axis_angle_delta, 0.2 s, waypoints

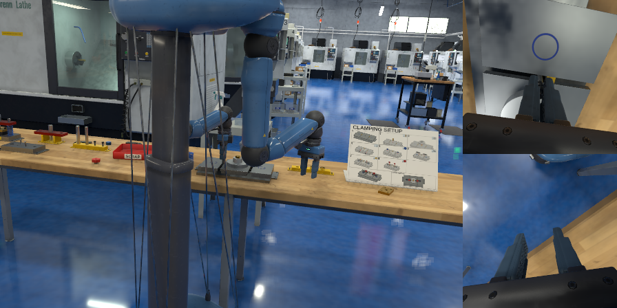R 386 -272 129, 0 0 -100, 0 100 0, 38. L 438 250 72, -1 0 -100, 87 49 -1, 9. Base. Camera -932 -985 600, 73 63 -27, 66 -75 5

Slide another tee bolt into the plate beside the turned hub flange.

right position: 0.0 0.0 0.0
left position: 0.1 0.1 0.2; rotation: 0.01 -1.00 0.00 0.3; gripper: 4.9
base: 0.0 0.0 0.0
